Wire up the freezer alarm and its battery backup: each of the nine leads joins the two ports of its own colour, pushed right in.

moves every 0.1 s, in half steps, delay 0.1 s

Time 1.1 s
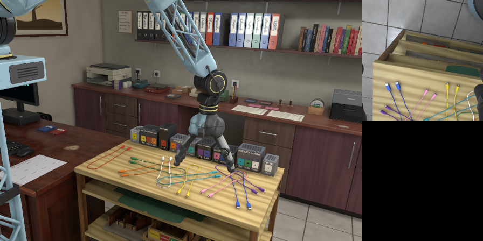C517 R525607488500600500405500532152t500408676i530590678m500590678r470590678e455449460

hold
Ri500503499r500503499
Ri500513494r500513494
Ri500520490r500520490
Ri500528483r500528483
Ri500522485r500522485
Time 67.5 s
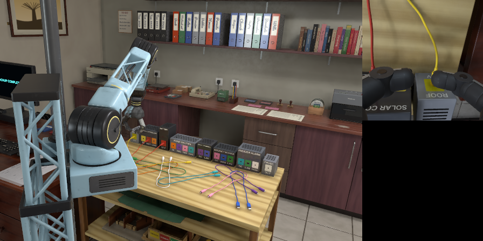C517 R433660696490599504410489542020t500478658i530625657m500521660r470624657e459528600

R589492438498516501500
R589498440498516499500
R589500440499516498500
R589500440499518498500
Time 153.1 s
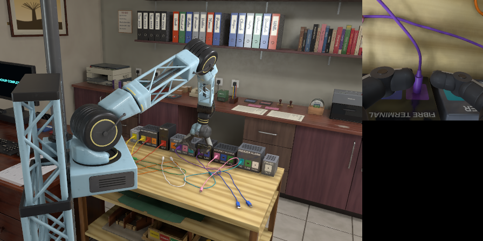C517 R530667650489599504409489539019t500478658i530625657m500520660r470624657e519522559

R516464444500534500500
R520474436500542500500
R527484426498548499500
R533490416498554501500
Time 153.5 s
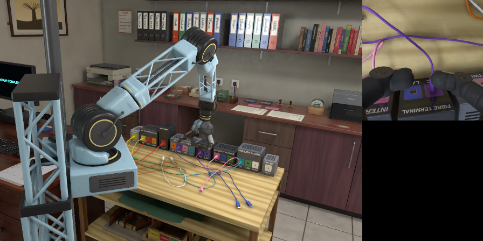C517 R533661638491599506421489561020t500477658i530625657m500520660r470624657e517511551

R534494412498556501500
R537496409498558499500
R536498411498558499500
R534500412498558499500
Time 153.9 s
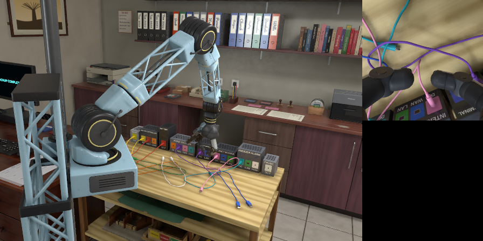C517 R540659622494600508448490585020t500477658i530625657m500520660r470624657e515504545

R535500409498558501500
R537498409498558501500
R536500411498558499500
R534500412498556499500
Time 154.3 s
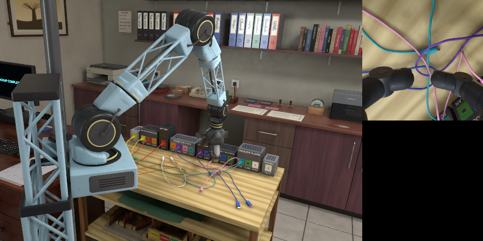C517 R547659604498600509488491599020t500477658i530625657m500520660r470624657e513497539

R534500412498556501500
R538498411498558501500
R537500409498558501500
R536500411498558501500
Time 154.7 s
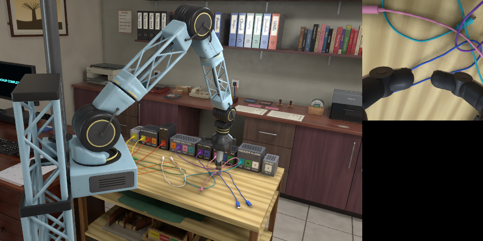C517 R555659585501600508529492595020t500477658i530625657m500520660r470624657e511493534

R536500411498558501500
R536502411496558501500
R536504411496558501500
R534510414498556501500
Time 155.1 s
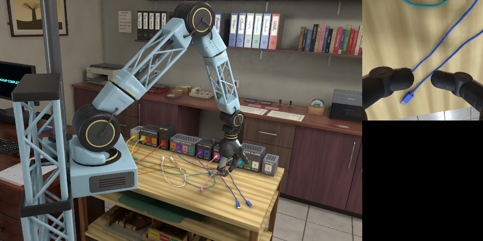C517 R563660565504600505570494572020t500477658i530625657m500520660r470624657e511490529

R534518418498554501500
R531526425498552501500
R525532439498544501500
R518536452498536501500
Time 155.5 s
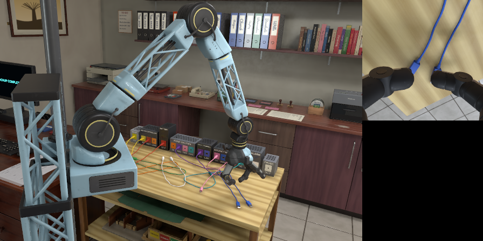C517 R570664548504600502592495540020t500477658i530625657m500520660r470624657e516493527

R512534468500526500500
R507530481500518500500
R506516490
hold
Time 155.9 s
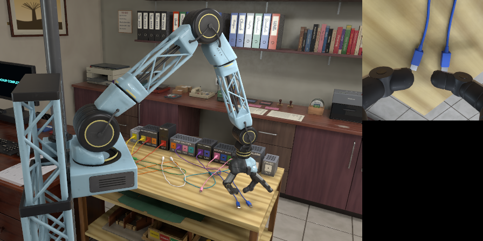C517 R572670542504600502597496524020t500477658i530625657m500520660r470624657e519497527

R500500500
hold
R498502501t500502500m500498500
R496514509t500503499i500499501m500497499r500499501
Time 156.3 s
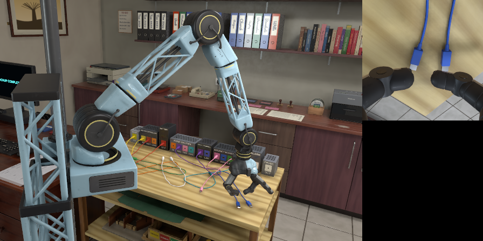C517 R572671542504600501597496523020t500477658i530625657m500520660r470624657e520498527

R495528518500498500500t500502500i500499500m500499500r500501500
R494544522i500500499
R494550522500496500500i500501499
R494548516
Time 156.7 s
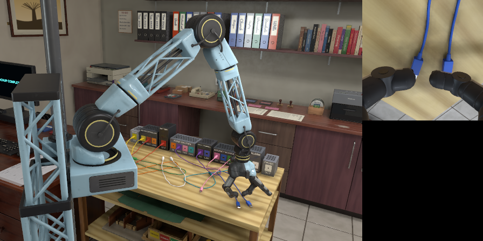C517 R571677545504600501597496524016t500479658i530624657m500519660r470625657e523504531

R497540511
R497530505
R499524502
R501520502t500497504
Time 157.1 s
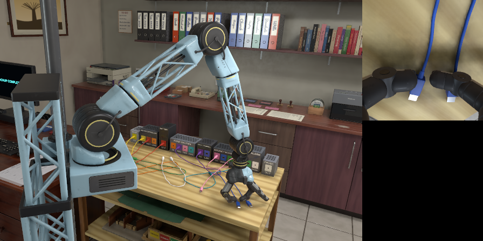C517 R570683547504600501597496525013t500482654i530625656m500519660r470624658e525507533

Rt500495507
Rt500494508
Rt500493509
R505512503t500493508
R502500501t500494506i500499501m500498499r500501499
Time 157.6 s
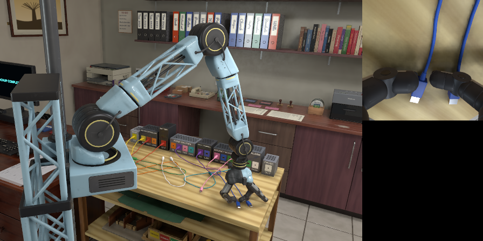C517 R570684547504600501597496525013t500483652i530625656m500519660r470624658e525508534

R498488501t500496505i500495504m500495498r500498501
R494490502t500497505i500500501m500501501r500501499
R495498504t500497504i500501499m500502501r500503497
R499508502t500499501r500503497
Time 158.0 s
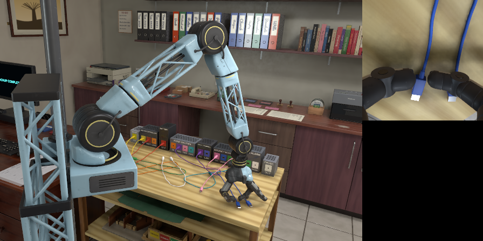C517 R569682548504600501597496525016t500479658i530623658m500518660r470621660e524506533

R501516502r500505496
R500518500
R500514500
R500508500
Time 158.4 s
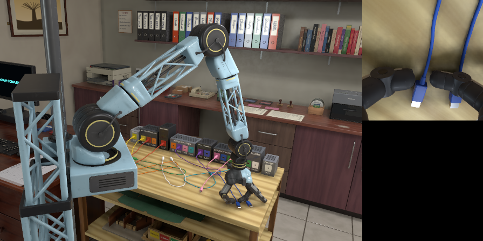C517 R569685548504600501597496525017t500479657i530624657m500519660r470623658e526508534

Rt500500501r500502498
hold
hold
Rt500502501m500497500
Rt500504501m500495500r500502498
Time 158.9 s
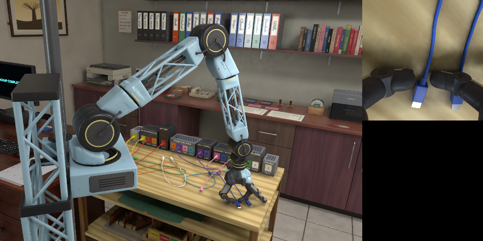C517 R569685548504600501597496525016t500479656i530624657m500519660r470623659e526508534

hold
Rm500495501
Rt500502502m500496501
Rt500502502m500496501
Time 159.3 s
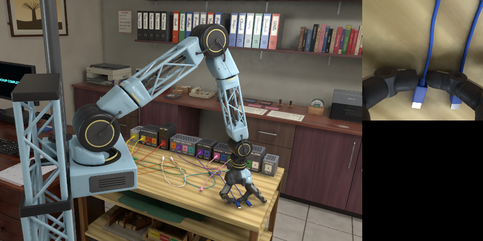C517 R569685548504600501597496525007t500483656i530624657m500513660r470622660e526508534

Rt500503501m500495500
Rt500503501m500495500
Rt500503501
Rt500500501m500498499
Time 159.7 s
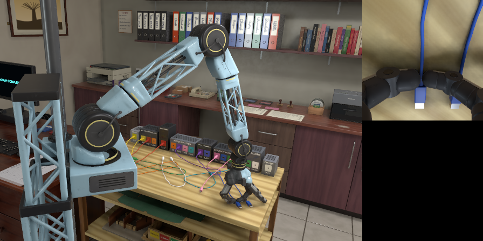C517 R569685548504600501597496525001t500485657i530624657m500509660r470622660e526508534

Rt500502499i500496504m500495497r500500499
Ri500494505r500497502
R502502499i500493506r500496503
R502494499i500492506r500499501
R500482500i500492506r500501499
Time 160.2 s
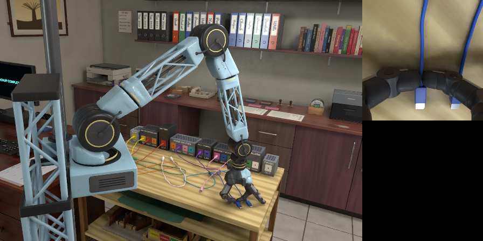C517 R569685548504600501597496525000t500485656i530618662m500509659r470615665e526508534

R500472500t500502500i500492505r500501499
R500464500i500493505m500496498r500499501
R500458500t500501500i500494504m500497499r500496502
R500464500i500497502
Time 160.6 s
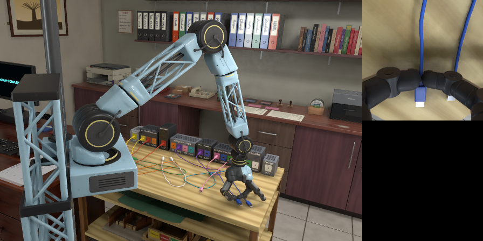C517 R570681548504600501597496525000t500485657i530610668m500509659r470615665e523505533

R498480499m500496499r500498501
R500496500r500496503
Rt500502499m500496498
hold
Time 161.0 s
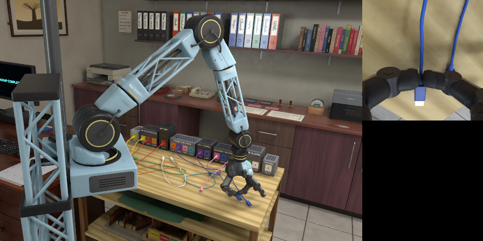C517 R569676548504600501597496525000t500485657i530607670m500508660r470611667e521501532

R499490504500496500500r500499501
R499474513500490500500
R497452518500482500500r500501499
R495434518498474499500r500502498
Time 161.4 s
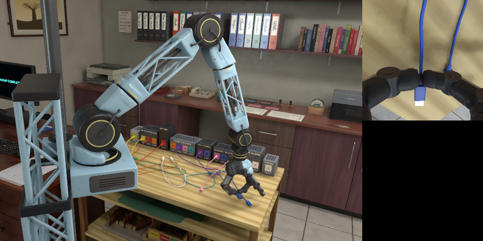C517 R569672550504600502595496530000t500485657i530607670m500508660r470608670e518498531

R497416511499466498500m500496498r500501499
R498402499500458500500t500503499i500498501m500495497r500498501
R501394481500454500500i500497502r500495503
R500392471498452501500
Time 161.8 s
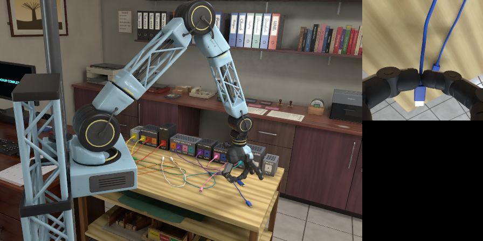C517 R569654551505600502584495554000t500485657i530606671m500508660r470608669e508485523

R501394466498452501500i500499500
R502396462500452500500i500501499r500500499e447446434
R503394464500452500500i500502498r500502499
R499392475500452500500i500503499
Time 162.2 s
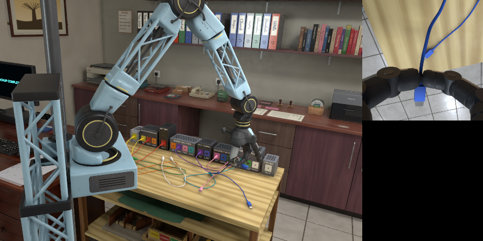C517 R569635545505600503564494576000t500485658i530604671m500508660r470604671e499476512

R495400504500452500500i500502499r500502499
R488414541501452502500
R486440576499452502500
R483468598498452501500
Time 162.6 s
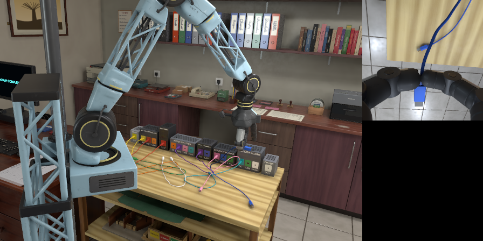C517 R567613547503600505530494595000t500485658i530607670m500508660r470607670e487467504

R484496608500452500500
R482514609502452499500
R483530606502452499500
R484542602502452499500
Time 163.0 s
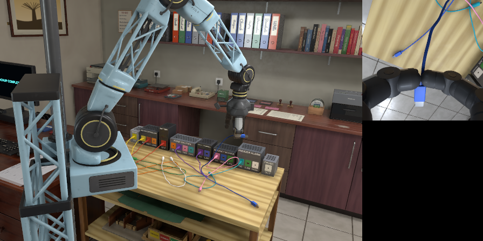C517 R564612566502600506500494600000t500485658i530607670m500508660r470607670e490470508

R484556594502452499500
R488568584502452499500
R490580575502452499500
R490586569502452499500
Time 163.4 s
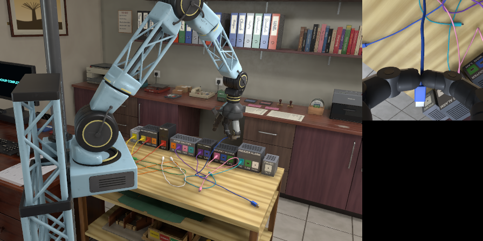C517 R561622586500600506465494594000t500485658i530607670m500508660r470607670e501478517

R491590565502452499500
R490590563504452499500
R493590564504452499500
R491588565502452499500
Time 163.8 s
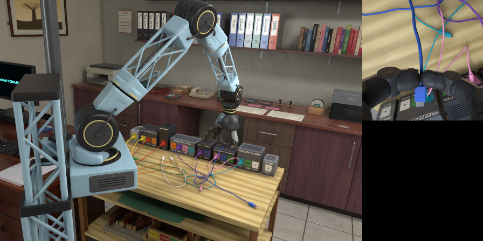C517 R559641600497600507435493576000t500485658i530607670m500508660r470607670e514491526

R493584564502454499500
R496576561501460498500
R499568558501468498500
R501562558502478499500
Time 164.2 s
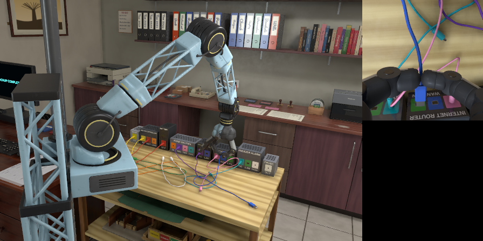C517 R558660615495600506413493548000t500485658i530607670m500508660r470607670e526511538

R502554553502486499500
R504544545
R502532539
R504526528
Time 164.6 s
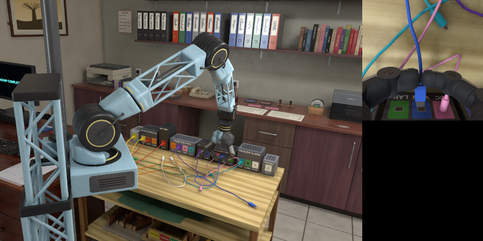C517 R558671625494600506409492540000t500485658i530607670m500508660r470607670e528522546

R503516518i500499500r500499500
R502506508t500502499i500499501m500496498r500499501
hold
hold
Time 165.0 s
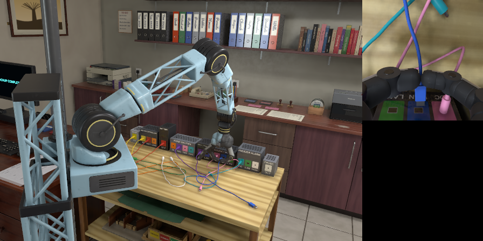C517 R559674629495600506409493541000t500485658i530606670m500508660r470607670e529524548

Ri500501500
R503500503r500501499
R508500512500498500500
R511502518498498501500i500501499
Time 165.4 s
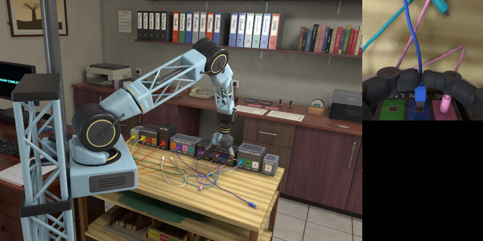C517 R559674629495600506409493541000t500485658i530608670m500508660r470606670e529524548

R509504516
R505506509
Ri500499500
hold
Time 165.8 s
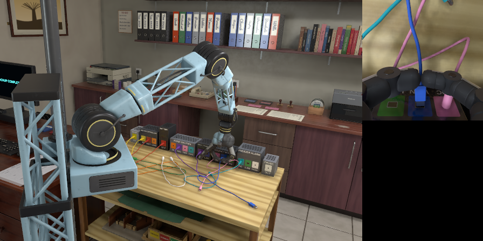C517 R561675632494600505409493540000t500485658i530608669m500508660r470607670e529528550

hold
R500500500499500498500
R501502502499502498500
R502502506499502498500
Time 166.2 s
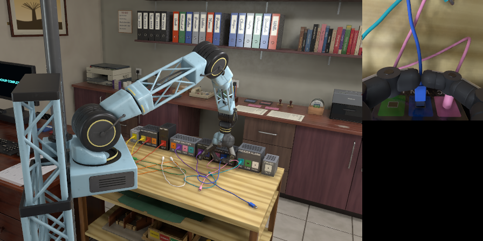C517 R561675632495600505409494541000t500485658i530607670m500508660r470607670e529528551

R504504507
R505502509498496501500
R505500509496494501500
R505498509r500499501
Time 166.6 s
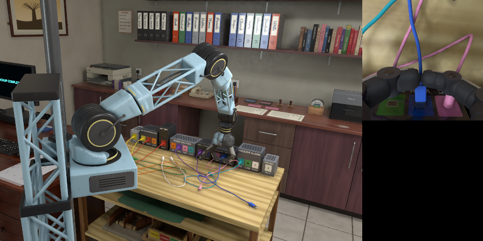C517 R562675633495600503408494539000t500485658i530607670m500508660r470607670e529529552

R502500506t500503499i500497502m500495498r500497502
Rr500496502
Rr500498501
Ri500502499m500495497r500502499
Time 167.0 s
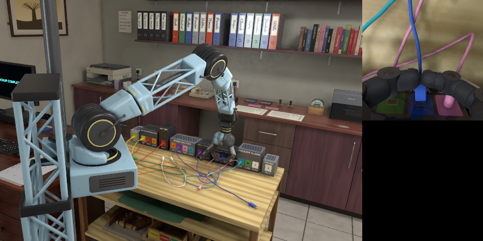C517 R562675633495600503408494539000t500485658i530604671m500507660r470604672e529530553

R502500508501500502500i500506496r500507496
R502502514499498504500i500509495r500508495
R502500516i500508495r500508495
R502498514i500506496r500506496
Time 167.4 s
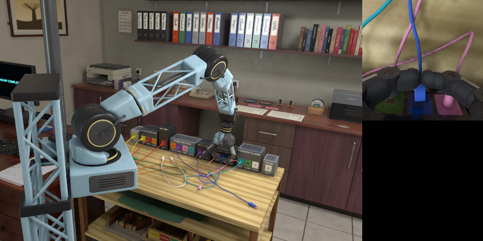C517 R562676634493600502408493538000t500485658i530612667m500507660r470611668e529531553

R502496516500498500500t500504498i500504497r500504497
R503498520i500502498
R504500522m500494497
R505500526t500505498i500499500m500493496r500499500
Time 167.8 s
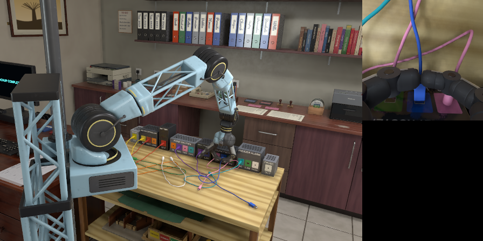C517 R562675635493600502408493538000t500485658i530616664m500507660r470616664e529532553

R508500529
R508500531t500506497i500498501m500492495r500498501
hold
R507502525t500507497i500498502m500490495r500498502
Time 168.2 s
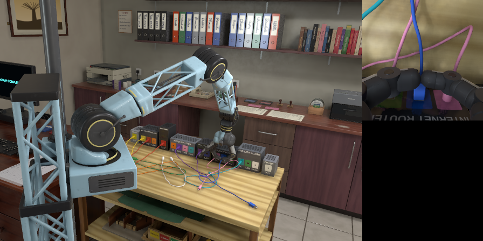C517 R562675636493600502408493538000t500486657i530614665m500508660r470614665e529533554

Ri500498502m500489494
hold
Rt500507496i500498502m500488493r500498502
R505502517t500504498i500502499m500493496r500502499
R502502508t500499500i500508494m500502499r500505496
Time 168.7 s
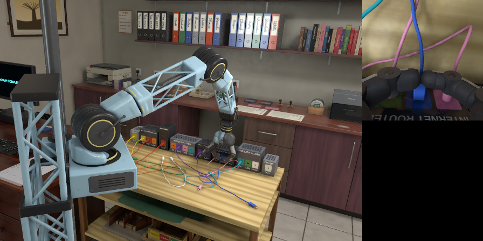C517 R562675636493600502408493538000t500486657i530612667m500508660r470613667e529533554

R499500504t500495500i500511491m500509500r500506495
R498500501t500494501i500510491m500510501r500510491
R498498501m500509501
R500496500t500496501m500504501
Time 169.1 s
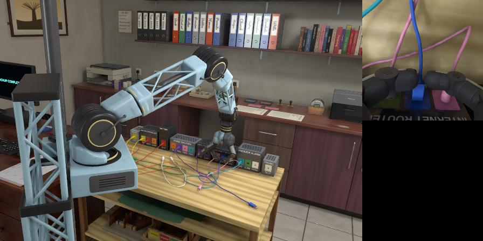C517 R562675636493600503408493538011t500482657i530622659m500516660r470621660e529532553

R503496497m500501500
R503498497t500498500r500501500
Rt500499500
Rt500501500
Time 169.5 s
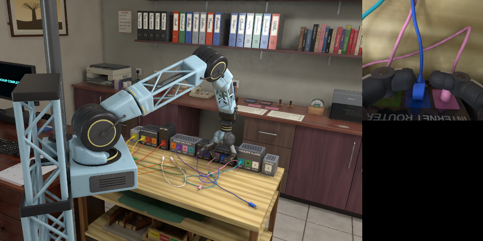C517 R562674636493600502408493537016t500479658i530624657m500518660r470625656e529532553

R498498501
R498490499
R499482496t500498500m500502500
R499468490
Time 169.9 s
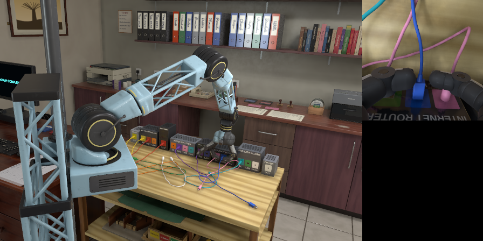C517 R562673636493600502408493537015t500480658i530624657m500518660r470625657e529530553

R498458484500504500500m500502500
R499454473500512500500
R503456460500522500500
R510466445501534502500
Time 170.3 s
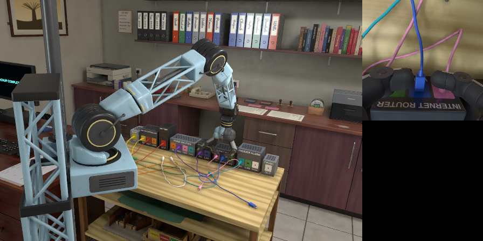C517 R562665631494600503410493542019t500478658i530624657m500520660r470625657e527521548

R515472434501542502500
R519482424500550500500
R522488415498554501500
R525494408498558501500
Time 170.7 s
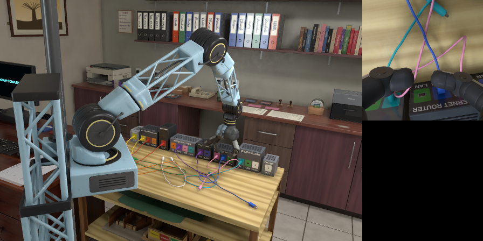C517 R564660620494600505424493565020t500477658i530624657m500520660r470625657e525513542

R526498406498560501500
R527498408500560500500
R527500408500558500500
R527500408498558499500
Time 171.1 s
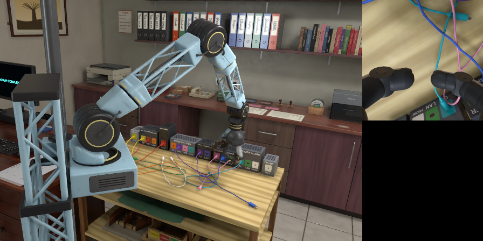C517 R570659598497600507463493593020t500477658i530624657m500520660r470625657e523504532

R527500408498560499500
R525498408498560501500
R529500407498558501500
R527500408498558501500
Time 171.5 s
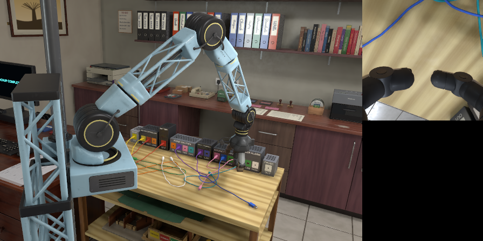C517 R575659582500600506500494600020t500477658i530624657m500520660r470625657e521500529

R525502410498558501500
R527504408498558501500
R527508408500558500500
R524518413498558501500
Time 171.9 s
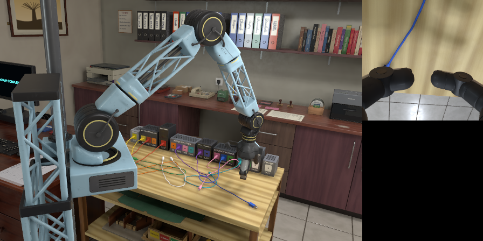C517 R581660563502600505541495591020t500477658i530624657m500520660r470625657e521497524

R522524421498554501500
R518534437498546501500
R515536448498538499500
R509534466499528498500
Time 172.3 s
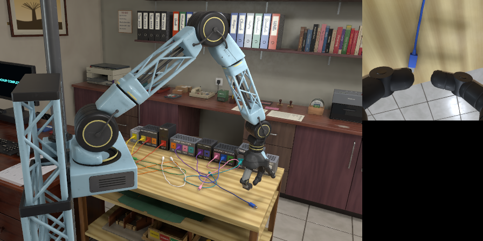C517 R585665546503600504573496568020t500477658i530624657m500520660r470625657e523499521

R505530480500520500500
R501518489500510500500
hold
hold
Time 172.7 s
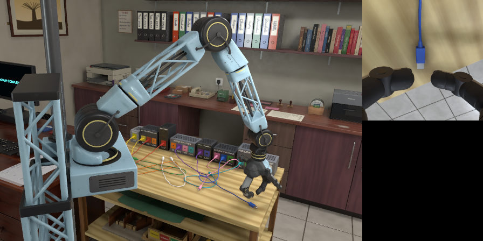C517 R587671541504600503583496556020t500477658i530624657m500520660r470625657e526502522

R500500500
R501504502t500503500m500498500
R494514508500502500500t500502499i500500501m500498499
R486526518t500504498i500498502m500494497r500498502
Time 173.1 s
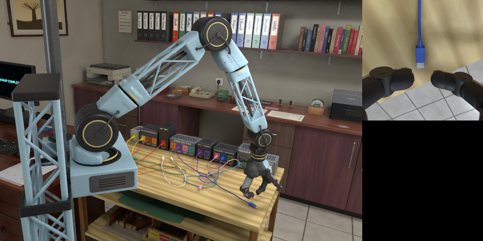C517 R587671541504600503583495556019t500478658i530624657m500520660r470625657e526503522

R482542524500504500500t500501500i500500501m500499500r500500499
R482550524500504500500t500502500i500498502m500496499r500499501
R486548516t500499501i500503497m500501502r500501499
R491540511t500500501m500501501r500504496
